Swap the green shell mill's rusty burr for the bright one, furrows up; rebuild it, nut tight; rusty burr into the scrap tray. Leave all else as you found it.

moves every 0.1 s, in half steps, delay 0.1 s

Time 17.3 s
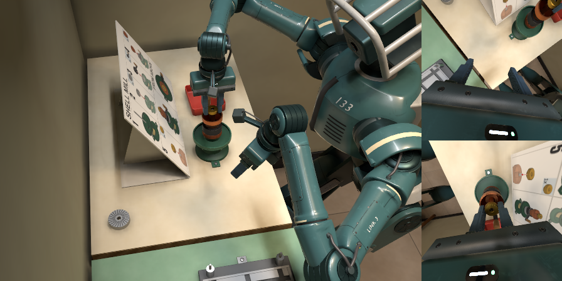C547 R501728490501600500408501461028e517682563 L520717435468591525562500579078e556708361

R498500501500390503500
R498500501500392503500
R498500501501394502500e496510498
R498500501501390502500
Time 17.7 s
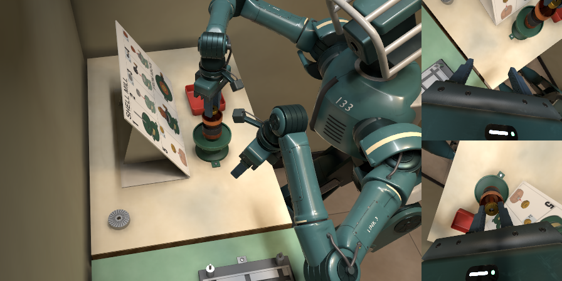C547 R501728490500600500464500407028e515685563 L520717435468591525562500579078e556708361

R498500501498392501500
R498500501500392500500
R498500501501394502500e497510500
R498500501500394503500
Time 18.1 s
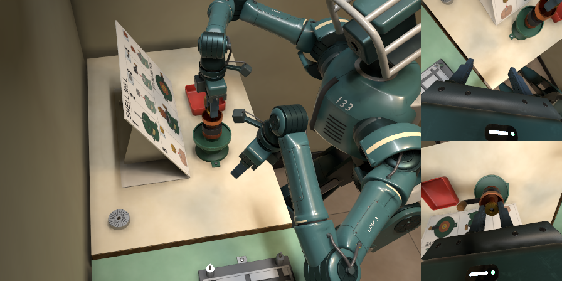C547 R501728490501600500541500409028e514688562 L520717435468591525562500579078e556708361

R498500501500390500500
R498500501500398500500
R498500501501434502500
hold
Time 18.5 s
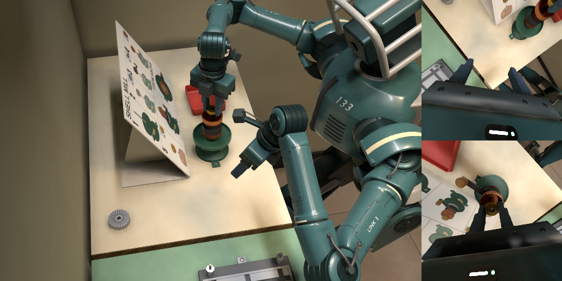C547 R501728490501600500592499460028e514691562 L520717435468591525562500579078e556708361

hold
hold
R498500501500508500510
R498500501500522500509
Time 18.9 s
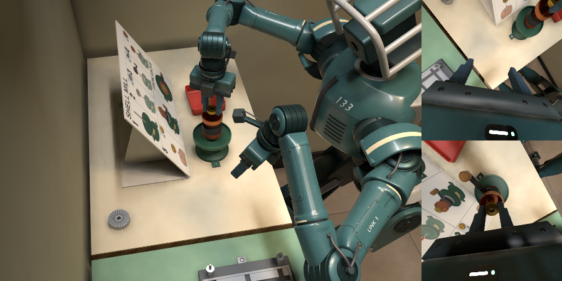C547 R501728490501600500593499464029e514691562 L520717435468591525562500579078e556708361

R500500500500554500500e504486502
R502500499500586500500
R502500499500602500500
R500500500500606500500
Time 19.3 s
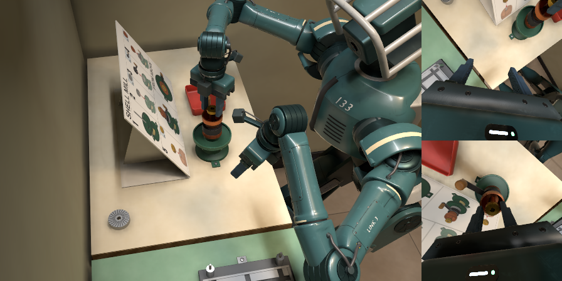C547 R501728490500600500567500426037e514689562 L520717435468591525562500579078e556708361

R500500500500606500500
R500500500499606498500e506480505
R500500500499606498500
R500498500500606500500
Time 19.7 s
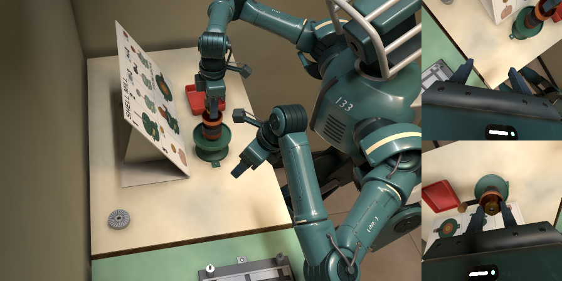C547 R501728490500600500496500400037e515685563 L520717435468591525562500579078e556708361

R500500500500604500500
R500500500500608500500
R500500500499606498500
R500500500499606498500e508480504
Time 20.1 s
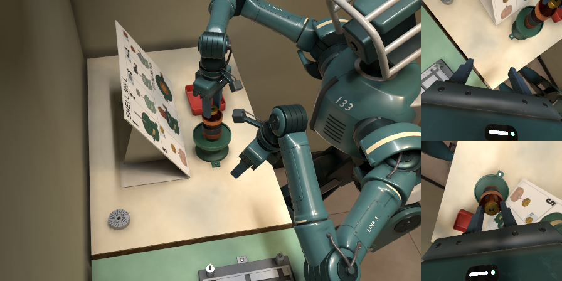C547 R501728490500600500428500431037e516683563 L520717435468591525562500579078e556708361

R500500500500606500500
R500500500500604500500
R502500499500606500500
R500500500500606500500
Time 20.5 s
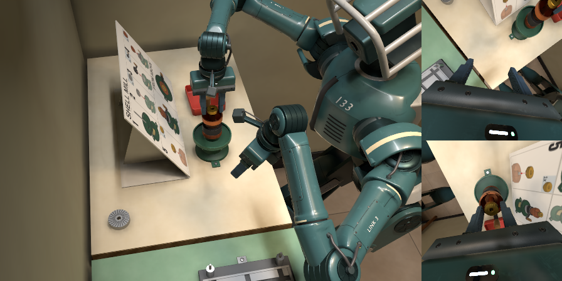C547 R501728490500600500400500501037e518679563 L520717435468591525562500579078e556708361

R499498498500606500500e510478503
R500500500499606498500
R500500500500604500500
R500500500500606500500
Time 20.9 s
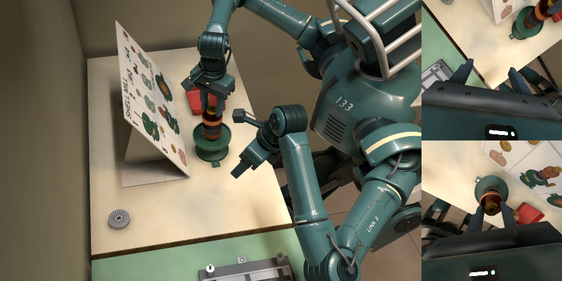C547 R501728490501600500429500571037e519675563 L520717435468591525562500579078e556708361

R502500499500606500500e512476499
R502500499500606500500
R500500500500606500500
R500500500500604500500
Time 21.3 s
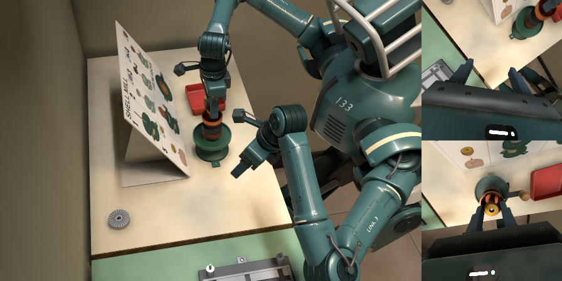C547 R501728490500600500499500600037e521670562 L520717435468591525562500579078e556708361

R500500500500606500500
R500500500499606498500e514472495
R500500500499606498500
R500498500500600500477
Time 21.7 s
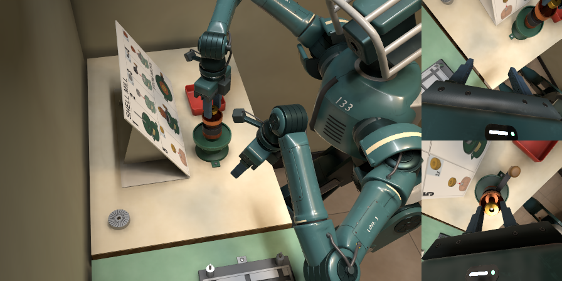C547 R501728490501600500569500572037e524665561 L520717435468591525562500579078e556708361

R500500500500570500500
R500500500500526500500
R500500500500466500500
R500500500500418500500
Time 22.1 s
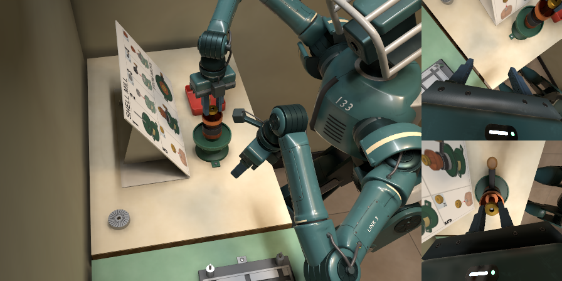C547 R501728490500600500591500542028e525664561 L520717435468591525562500579078e556708361

R500500500500396500500
R500500500500392500500
R500500500500392500500e491520505
R500500500500392503500
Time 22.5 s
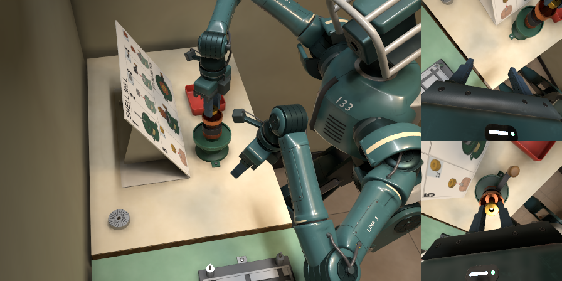C547 R501727490501600500538500592028e522669562 L520717435468591525562500579078e556708361

R500500500500392503500
R500500500500392500500
R500500500500392500500
R500500500500392500500e493516501
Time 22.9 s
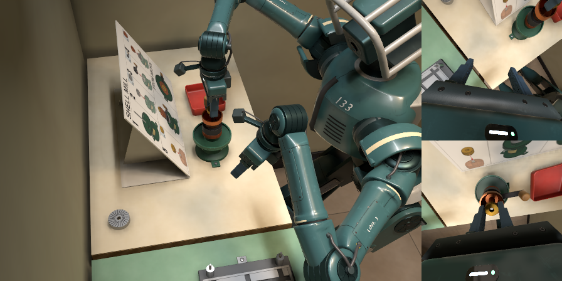C547 R501727490500600500461500592028e520674563 L520717435468591525562500579078e556708361

R500500500500390500500
R500500500501392502500
R500500500501392502500
R500500500501390502500e493516501
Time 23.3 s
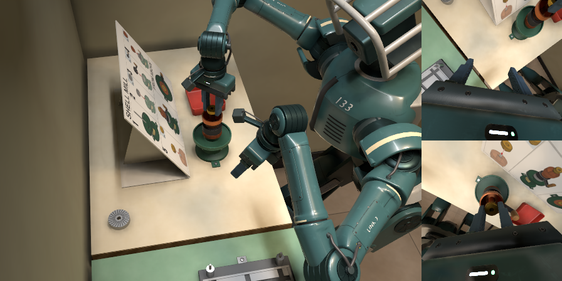C547 R501727490501600500407500537028e518678563 L520717435468591525562500579078e556708361

R498500501500392503500
R498500501500392503500
R500500500501392502500
R500500500501392502500e495512496
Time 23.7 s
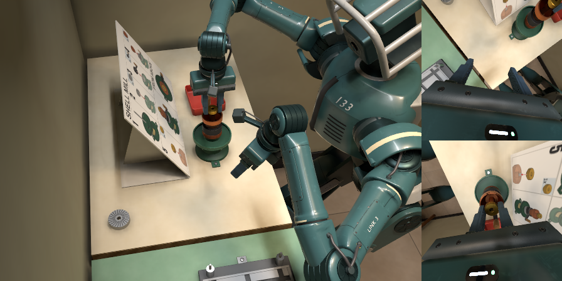C547 R501727490500600500408500460028e516682563 L520717435468591525562500579078e556708361

R500500500500392500500
R498500501500392500500
R498500501498392501500
R498500501498392501500e497510500
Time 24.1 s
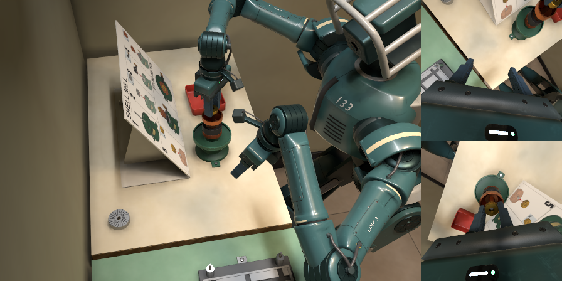C547 R501727490500600500464500407028e515686563 L520717435468591525562500579078e556708361

R498500501500392500500
R498500501500392500500
R498500501498392501500
R498500501500390503500
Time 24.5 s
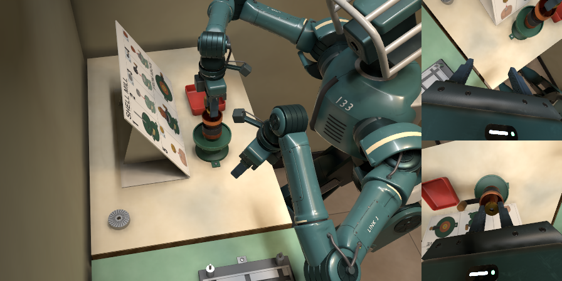C547 R501727490501600500541500409028e514689562 L520717435468591525562500579078e556708361

R498500501501390502500e497510500
R498500501501398502500
R498500501501436502500
hold
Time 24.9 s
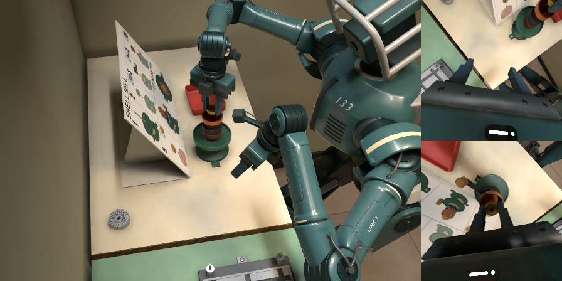C547 R501727490500600500592499460028e514691562 L520717435468591525562500579078e556708361

R498500501500496500500
hold
hold
R500500500500500500500
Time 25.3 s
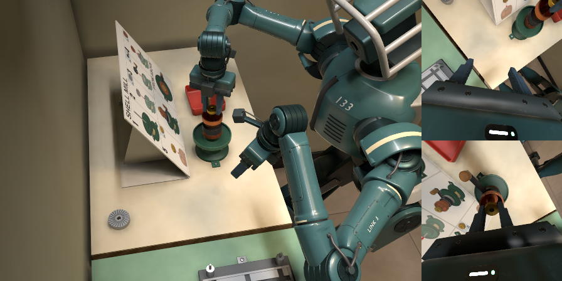C547 R501727490501600500594499465028e514691562 L520717435468591525562500579078e556708361

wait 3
R500500500500508500510
R500500500501522502500
R500500500500556500500
R500500500500588500500
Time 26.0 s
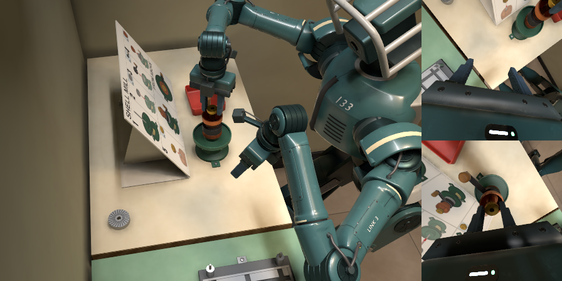C547 R501727490500600500589500454038e514690562 L520717435468591525562500579078e556708361

R500500500500604500500
R500500500500606500500
R500500500499606498500e505482504
R500500500499606498500
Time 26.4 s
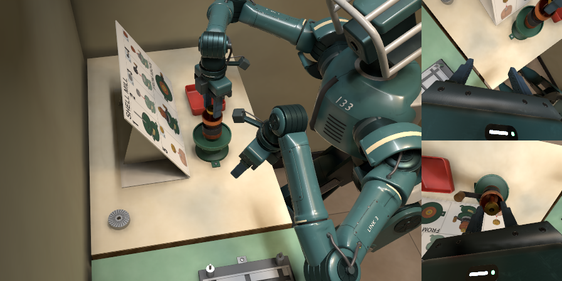C547 R501727490500600500535500406038e514688562 L520717435468591525562500579078e556707361

R500500500499606498500
R500500500500604500500
R500500500500606500500
R500500500500606500500e508480504
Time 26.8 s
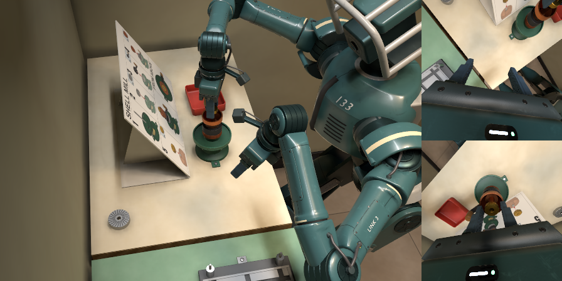C547 R501727490500600500459500409038e515685563 L520717435468591525562500579078e556707360

R500500500499608498500
R500498500499606498500
R500500500500604500500
R500500500500606500500
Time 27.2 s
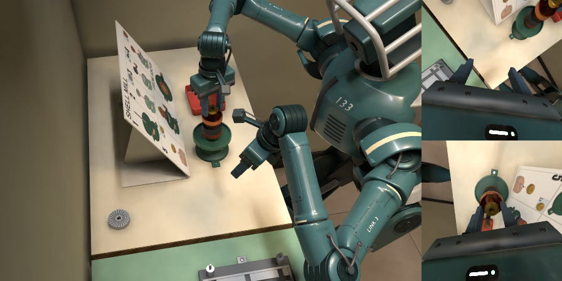C547 R501727490501600500407501463038e517681563 L520717435468591525562500579078e556708361

R500500500500606500500e507478499
R500500500500608500500
R500500500500604500500
R500500500500606500500
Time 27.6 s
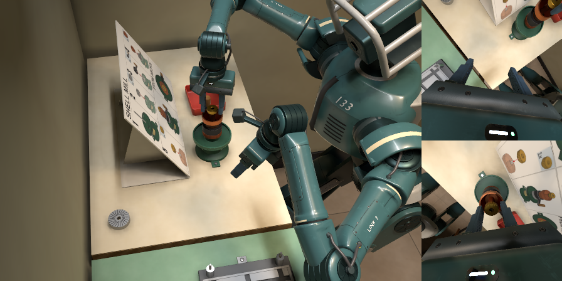C547 R501727490500600500408500539038e518677563 L520717435468591525562500579078e556708361

R500500500499608498500
R502500499498606501500e511476501
R500500500500606500500
R500500500500604500500
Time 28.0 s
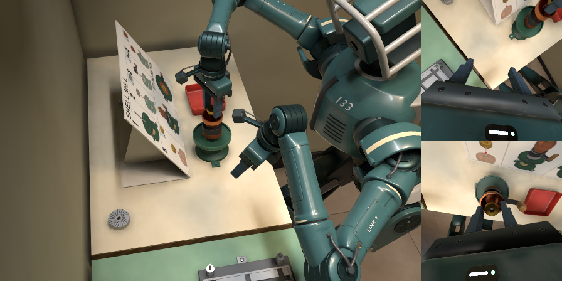C547 R501727490500600500461500592038e520673563 L520717435468591525562500579078e556708361

R500500500499606498500
R500500500499606498500
R500500500500606500500e512474496
R500500500500606500500
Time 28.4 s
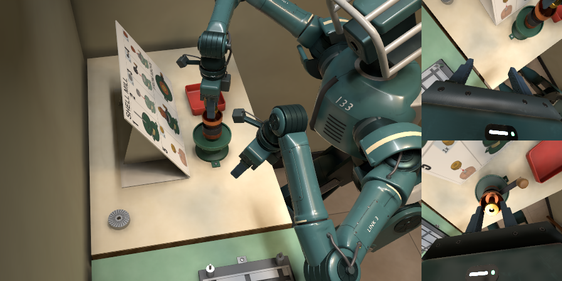C547 R501727490500600500537500593038e522669562 L520717435468591525562500579078e556708361

R502498499500606500500
R500500500500598500476
R500500500500570500500
R500500500499528498500
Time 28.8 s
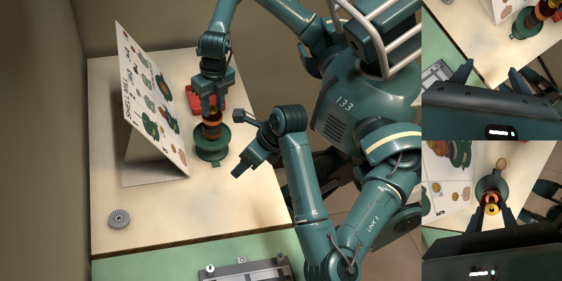C547 R501727490500600500589500545032e524665561 L520717435468591525562500579078e556708361

R500500500500468500500
R500500500500418500500e492514503
R500500500500394500500
R500500500500392500500
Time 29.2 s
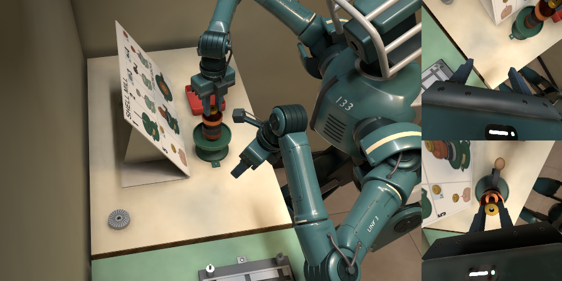C547 R501727490500600500571500570028e523667562 L520717435468591525562500579078e556707361

R500500500500392500500
R500500500501392502500
R500500500501390502500e491518502
R500500500500392500500
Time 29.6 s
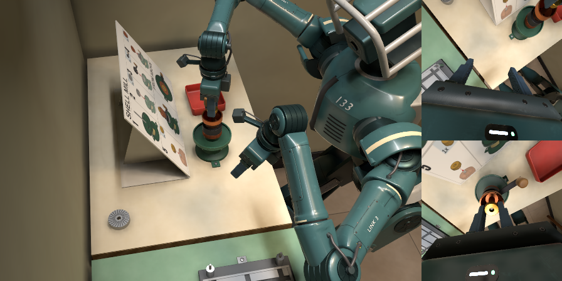C547 R501727490500600500500500600028e520672563 L520717435468591525562500579078e556707361

R500500500500392500500
R500500500501392502500
R500500500501390502500e494514499
R499500498500392500500
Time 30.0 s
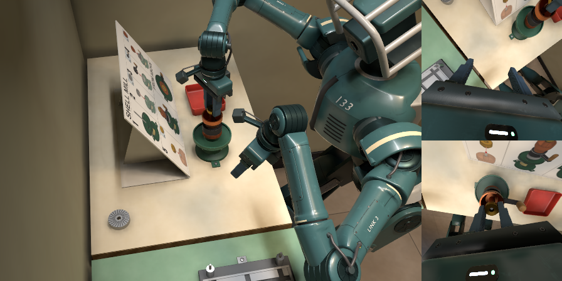C547 R501727490500600500429500570028e518677563 L520717435468591525562500579078e556708360

R499500498500392500500
R500500500501392502500
R500500500501392502500
R500500500501390502500e494514499
